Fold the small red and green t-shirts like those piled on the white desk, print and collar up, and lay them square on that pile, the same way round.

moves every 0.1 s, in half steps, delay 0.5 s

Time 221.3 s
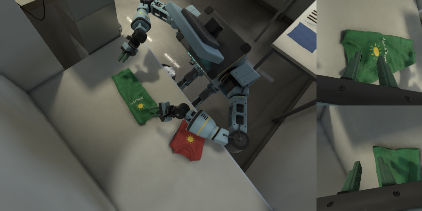C567 R455748436442570459558571540032e497710535 L508750344429569517476454586032e610704292

R504494480506484490500 L498494510501468488500
R503492479507484492503 L499494512503466488500
R503492479508486494500 L499492512503466488500e452480521
R503494479508486494500 L499492512504468489500e454478524
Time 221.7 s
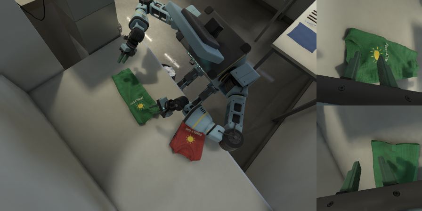C567 R455746432450575457557566550035e494710532 L508749346432574501454457578035e601703294

R502494481507486492500 L500494513504468489500
R504494480507484492500 L500494513504468489503
R503494479508484494500 L500494513506468488500
R503494479508486494503 L499494512506468488500
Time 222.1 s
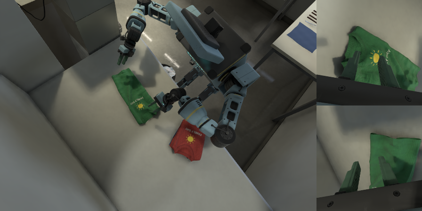C567 R456745427460581456554559560038e490710527 L507747349441579486432461562036e590700299

R503494479510486493500 L500494513506468490500
R502494481511484495500 L501494515507468492500
R502494481509484496500 L501494515507468492500
R502494481508486494500 L501494515507468492503
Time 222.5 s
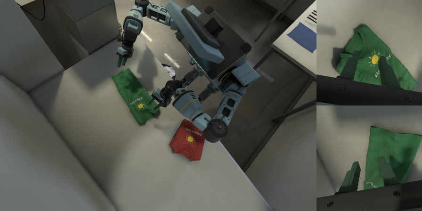C567 R457743423470585457549552569038e487709521 L507745352452584476416465542039e581697304

R502494481510486493500 L499494516509468491500
R502494481511486495503 L501494515509468491504
R502496481509486496500 L501494515507468492500e476492525
R504496480509484496500 L499496516508466494500e478492524
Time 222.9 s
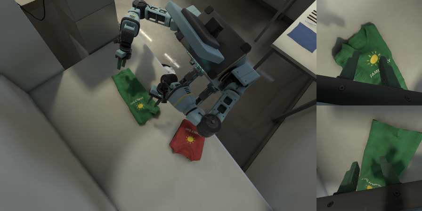C567 R458742418478589461543545578041e483708514 L508744355465589470407469518039e573696310

R502496481510484498500 L500496518511466495500e483494519
R501496479510486498500 L500496518511468495500e484492518
R502496481512486497500e491486467 L499494516511468495500e487492519
R502496481512484497500 L500494518511468495503e488484517
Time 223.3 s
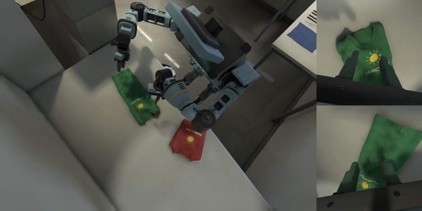C567 R458741414487593466534536587044e480707507 L508742359479593468404475489043e568695316

R502496481510484498503 L500496518512468497500e489486514
R503498483510486498500 L498498519510468498500e492500511
R500498482510486498500 L498496519511468499500
R500498482511484499500 L498496519511468499500
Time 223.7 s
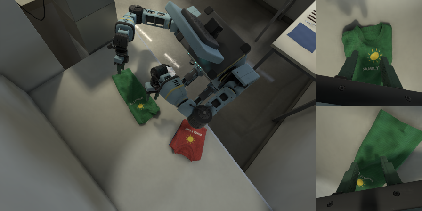C567 R459740410492596472526529592044e478706499 L507742362489595472408479466043e564693320

R502498481511484499500 L498498519513468498500
R500496482511486499500 L498496519513468500503
R500498482511486499500 L498496519512468501500
R500498482511486499504 L496498520511468499503
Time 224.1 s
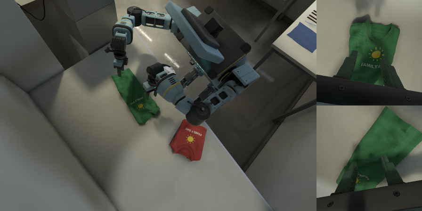C567 R459739406497598479515521596047e477704491 L507740366497598478419484443046e562692323

R500498482511484499500 L496498520509468500500
R499498480509484500500 L496498520508468503500
R501498479507484501500 L496498520508466503500e499494503
R501498479507484501500 L496498520508466503500e499494503
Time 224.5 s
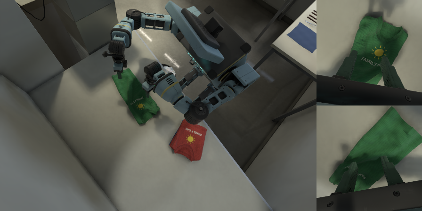C567 R459739402499599487504513599047e476702482 L507740370501599487436491424049e560694324

R499500480509484500500 L496498520508466503500
R499500480507484501503 L496498520508468503503
R499500480505484502500 L495498518506468504500
R499500479503484501500 L494498520504466503504
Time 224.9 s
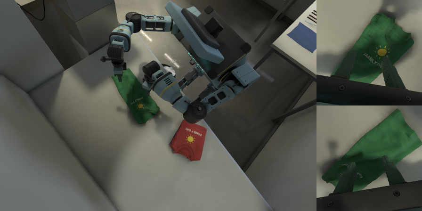C567 R459738398500600494492506599051e476701474 L506739375502600494457495410050e559694326

R500500478502484499500 L494500520502466499500
R500500478500482500500 L495500518500466500500
R500500476500482500500 L495500518500466500500
R501500475500484500503 L496498520500466500500
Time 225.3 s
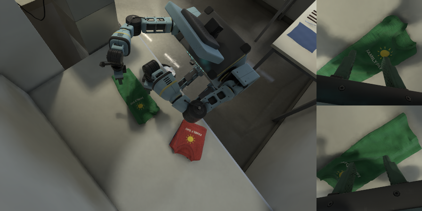C567 R459738393500600499479501598054e477699467 L505739379500600499482499402053e559695326

R500500476500484500500 L496500520500466500500
R500502476500482500500 L495500518500466500503
R500502476500482500500 L495500518500466500500e493488514
R500502478500484500503 L496500520500466500500
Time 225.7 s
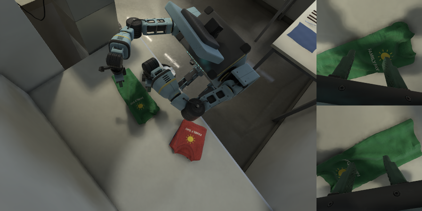C567 R459738387500600500465500594056e479699461 L503739384500600500511500401055e557695329

R503504479498482501500 L493504519502466499500
R506510480498484501500 L489510519502466499500
R511518481500488500500 L482518518500476500500
R517526485 L477524517500488500500
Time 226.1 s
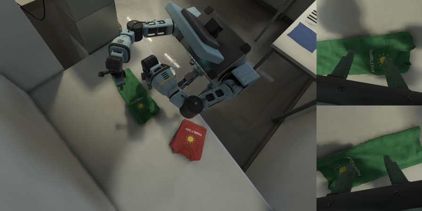C567 R459738383501600500454500589057e480699455 L502739387500600500534500406058e555693333

R520530491500498500500 L474530515
R522530494 L475532512
R521528497e497508504 L477528511
R514522498 L482522509
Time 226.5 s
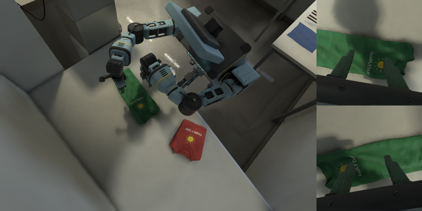C567 R461741378500600500444500583060e482700451 L499742392500600500556500417058e553694337

R508512498 L488512503
hold
hold
hold
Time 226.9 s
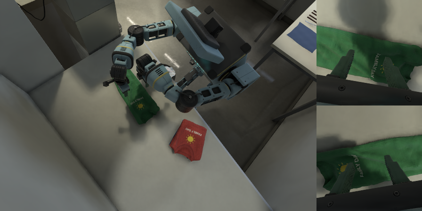C567 R465747377500600500444500583060e481703451 L494747394501600500556500417058e550698342

R500508500 L501508502
R501520502 L501520502
R501538502 L501538502
R499552503 L500552500
R501558502 L502556499e499524498
